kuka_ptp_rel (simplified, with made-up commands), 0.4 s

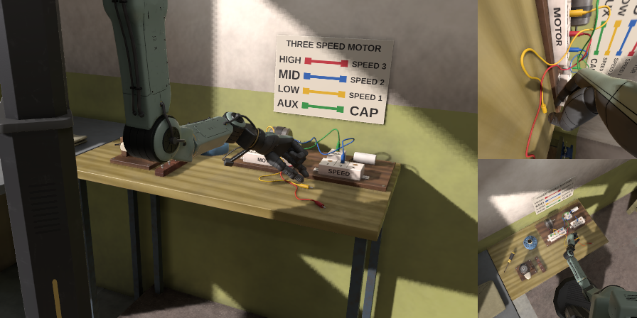R joints -39 -2 88 -56 -49 6, 570 185 840, 53 -59 -61, 77 64 5, 9, tips 20 36 149, 21 76 150, 8 52 90, -14 48 80. Torso joints 741. Base. Camera -87 -927 1330, 36 87 -33, 93 -37 2

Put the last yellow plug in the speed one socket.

PTP_REL {A1 0.14, A2 0.09, A3 -0.79, A4 -0.36, A5 0.69, A6 0.49}
GRIP(8.7)
